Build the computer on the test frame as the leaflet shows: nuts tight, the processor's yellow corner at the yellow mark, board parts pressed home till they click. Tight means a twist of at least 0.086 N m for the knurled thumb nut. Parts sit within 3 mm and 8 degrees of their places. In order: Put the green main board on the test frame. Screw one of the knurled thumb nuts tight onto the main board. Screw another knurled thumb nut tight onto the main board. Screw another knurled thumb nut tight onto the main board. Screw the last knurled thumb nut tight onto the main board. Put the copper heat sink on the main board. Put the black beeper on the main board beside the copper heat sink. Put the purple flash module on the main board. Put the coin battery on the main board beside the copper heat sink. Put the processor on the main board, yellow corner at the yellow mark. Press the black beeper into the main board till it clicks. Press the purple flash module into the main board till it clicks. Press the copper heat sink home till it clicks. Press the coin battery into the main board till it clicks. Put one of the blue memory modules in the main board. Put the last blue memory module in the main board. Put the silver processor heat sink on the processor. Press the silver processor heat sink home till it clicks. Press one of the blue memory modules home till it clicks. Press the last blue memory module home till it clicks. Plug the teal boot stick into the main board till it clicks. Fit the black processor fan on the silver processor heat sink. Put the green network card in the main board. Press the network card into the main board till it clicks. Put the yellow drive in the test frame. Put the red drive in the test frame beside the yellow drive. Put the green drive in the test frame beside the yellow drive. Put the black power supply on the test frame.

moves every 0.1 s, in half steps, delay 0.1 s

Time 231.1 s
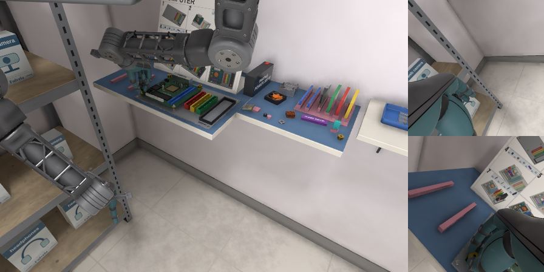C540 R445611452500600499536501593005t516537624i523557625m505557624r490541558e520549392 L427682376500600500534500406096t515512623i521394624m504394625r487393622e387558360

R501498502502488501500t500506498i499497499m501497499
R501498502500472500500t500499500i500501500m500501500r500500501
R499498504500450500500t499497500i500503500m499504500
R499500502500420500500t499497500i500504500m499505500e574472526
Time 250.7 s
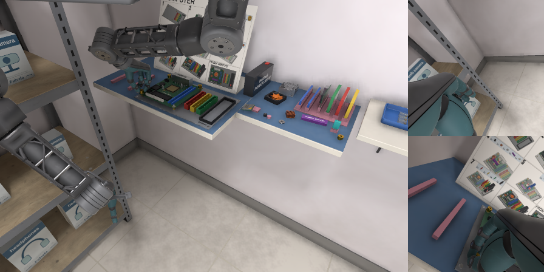C540 R445611452498600500570501571000t518541622i521546621m506561626r490540560e509544399 L426682376499600500534500406096t515512623i521394624m504394625r487393622e387558360

R512504493t500518492i499496498m499478489r500501497
hold
R513504491499500498500t500518493i500498500m497482492r500501498
Rt500513495i500499499m499487494
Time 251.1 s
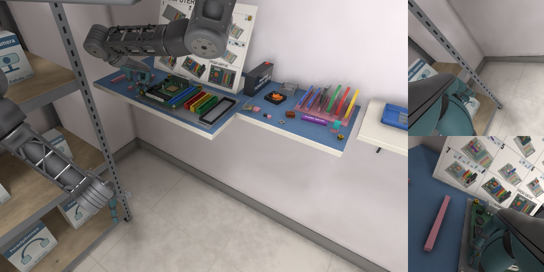C540 R445611452499600501580501560000t516540622i521545621m507561626r490541557e506544399 L426682377499600500534500406096t515512623i521394624m504394625r487393622e387558360

R512504493499496498500t500504499i500499500m500495499r500500501
R512506495499486498500t500499500i500501500m501501500
R512504495499466498500t499497500i500503500m500503499
R511502497499442498500t499495500i501506500m500505499
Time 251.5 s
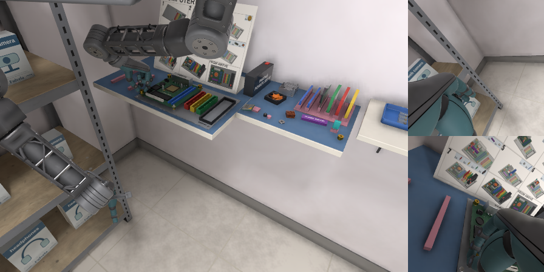C540 R445611452499600501576500565001t517538623i522545621m507563627r490541558e509544399 L426682376499600500534500406096t515512623i521394624m504394625r487393622e387558360

R511502499501412498500e591482524
R508502500501390498500t500498500m500502500e609466533
R508504500501380498500i500504502e609454535
R506506500498382499500t499501501i501509505m499493499r500499508e597446534
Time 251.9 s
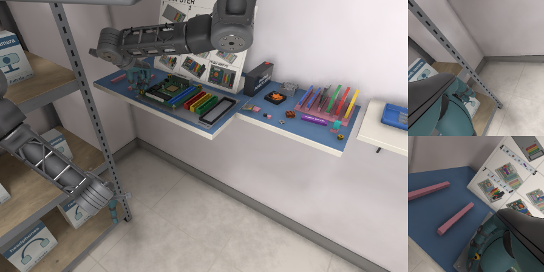C540 R445611452500600501522500598009t517534623i523549620m507567626r490541558e528539405 L427682376500600500534500406096t515512623i521394624m504394625r487393622e387558360

R505506497498394499500t498496501
R505506497500418500500
R502502499500478500500t498499500i500502501e514486508
R500500500499542502500t500511498i499496499m500497499r500500499
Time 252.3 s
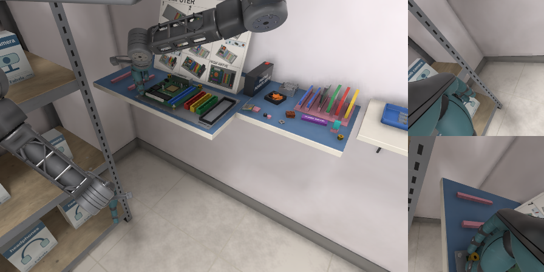C540 R446612452500600500459500591013t515531624i523557625m506560625r490540566e538531409 L427682376500600500534500406096t515512623i521394624m504394625r487393622e387558360

R498500499499586502500t502522493i498491496m499492496r500500497e446548471
R501500498500608500500t503528489i498487494m499489494
R502498501501618498500t505525490r500500497e401548468
R504498501501618498500t506519493i498491497m500491496
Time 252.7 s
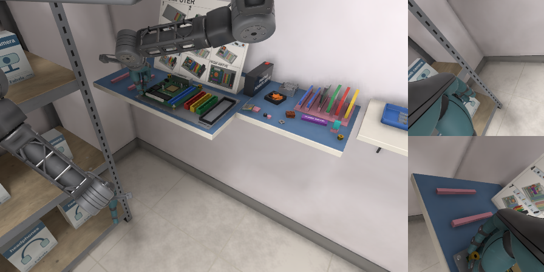C540 R445612451499600500521501598006t511536623i523554624m506560625r490540563e523542402 L427682376500600500534500406096t515512623i521394624m504394625r487393622e387558360

R511498499501604498500t502505499i500501501m499494498r500500501
R516500496499578496500t499496500i501509503m499497498e428506489
R513500497499518496500t498494500i502513503m499499498e487492511
R515500500499456496500t499495500e548486521
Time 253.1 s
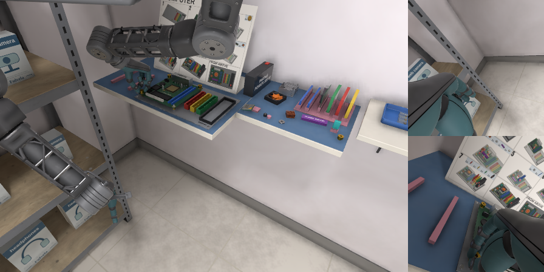C540 R444611452499600500575501566004t513537623i522548621m506564626r490540563e509544400 L426682376499600500534500406096t515512623i521394624m504394625r487393622e387558360

R513500499501412498500i501511504m500498499e591480524
R510504501501390498500i501511504e608468530
R508508502501380498500i501512504e609456533
R502508499498380499500t503500502i501506502m500497501r500500503e597446534
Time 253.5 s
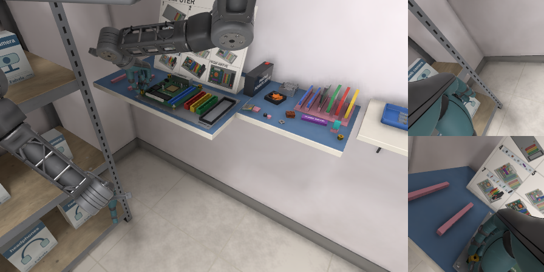C540 R446612452500600500523499597013t512532623i523559625m506562624r490540563e528538406 L427682376500600500534500406096t515512623i521394624m504394625r487393622e387559360

R499502498499394502500t503498501m500497501e574442532
R499500498499418502500m500497501
R499500498499478502500t501506499i500496499m500498499
R500500500500540500500t502517495i499490497m500494497r500500497
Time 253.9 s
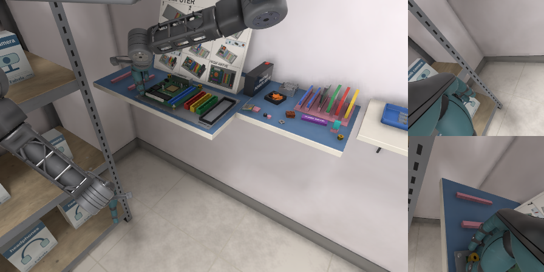C540 R446612452500600500459500591015t515531624i524563626m506559625r490540566e538530410 L427682376500600500534500406096t515512623i521394624m504394625r487393622e387558360

R499500498500586500500t503527490i498486495m500490494e446550471
R500498500500608500500t504527489i498488495m500490494r500500497
R501496502500618500500m499488494r500500497e403548468
R504496501500618500500i498491497r500500497
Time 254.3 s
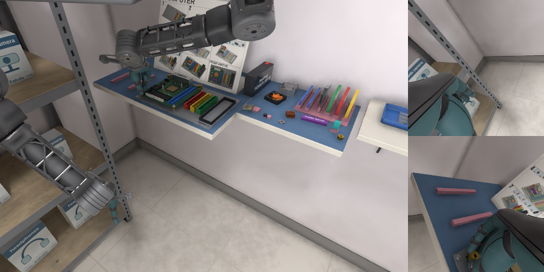C540 R446612451499600499520501598006t510537623i524556624m507560625r490540563e524541403 L427682376500600500534500406096t515512623i521394624m504394625r487393622e387558360

R506498500501604498500t511524490i498493497m498484492
R514500495499586496500i499498500m498482492r500500497e420512483
R514502493499550496500t502517493i499497499m498478489
R514506495499520496500t500517493m497477489r500501497
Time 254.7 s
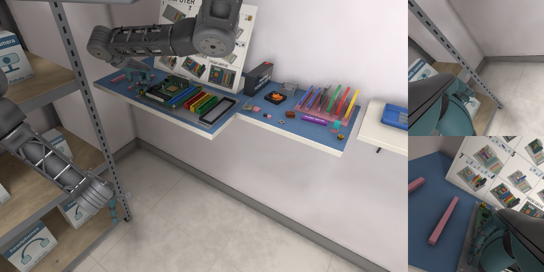C540 R445611452498600500578501563000t518542622i522549621m508563626r490541559e507544400 L427682376500600500534500406096t515512623i521394624m504394625r487393622e387558360

Rt500520491m496481491
Rr500501498
Rt501516493m496485493
R512508493499494498500t501505498i500499499m501495498r500500501
